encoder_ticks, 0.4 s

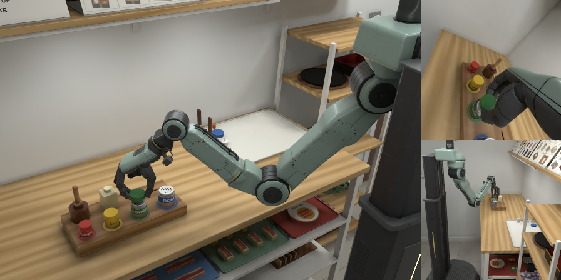R joints -62 30 100 1 -93 -2, 363 580 129, 1 0 -100, 44 90 0, 41, tips 20 24 149, 31 83 150, 8 84 150, -13 52 68. Torso joints 638. Base. Camera -670 796 928, 79 -35 -51, -40 -92 2
1343,2387,3187,2058,993,2029,41,20,24,149,31,83,150,8,84,150,-13,52,68,638,0,0,2048

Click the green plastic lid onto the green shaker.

1341,2371,3170,2054,1024,2028,26,21,40,146,30,75,148,8,76,147,-13,51,68,638,0,0,2048
